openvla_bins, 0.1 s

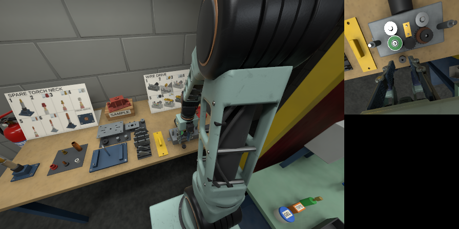R 69 141 661, -1 73 68, 95 -21 24, 42. Base. Camera 1477, 0 -74 -67

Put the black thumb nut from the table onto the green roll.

129 132 130 128 130 128 77 128 128 128
